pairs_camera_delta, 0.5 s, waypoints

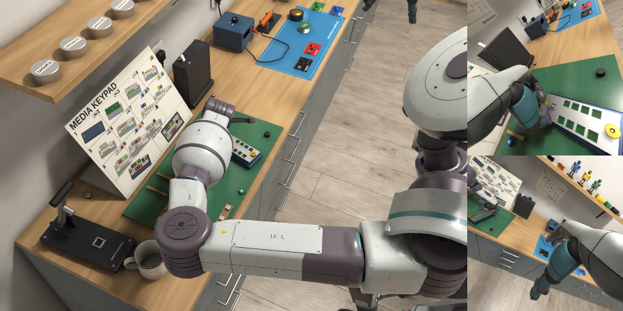R 480 -443 1279, -1 64 77, -86 -40 32, 119, tips 21 -14 152, 30 130 154, 6 130 155. L -42 -64 1431, -1 65 76, 14 76 -64, 4, tips 24 -40 134, 27 -74 136, 9 -54 92. Camera 1097, 1 -64 -77

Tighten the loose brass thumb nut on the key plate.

R: position x=+0 y=+0 z=+0 thumb thumb_x=+0 thumb_y=+0 thumb_z=+0 index index_x=+0 index_y=+0 index_z=+0 | L: position x=+1 y=-1 z=+2 rotation rx=-0.2 ry=+20.4 rz=+24.2 grip=-4 thumb thumb_x=+1 thumb_y=-7 thumb_z=-2 index index_x=+1 index_y=+5 index_z=-2 middle middle_x=+0 middle_y=+1 middle_z=-7
